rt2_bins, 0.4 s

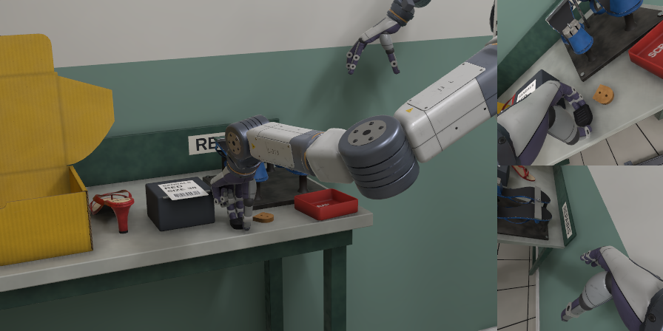R 388 -474 249, 0 0 -100, 100 0 0, 96, tips 15 -12 123, 21 106 124, 4 106 125, -13 107 122, -28 104 102. L 616 79 16, 0 0 -100, -57 82 0, 38, tips 15 -19 124, 23 -72 126, 7 -72 125, -10 -43 56, -22 -42 51. Base. Camera 272 1380 494, 23 -94 -26, -97 -23 -3

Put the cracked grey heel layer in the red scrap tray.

0 128 128 128 128 128 128 0 128 128 128 128 128 128 128 128 128 128 128 128 128 128 128 128 117 176 128 128 128 87 128 136 128 128 119 128 127 120 128 128 130 133 128 130 132 128 128 128
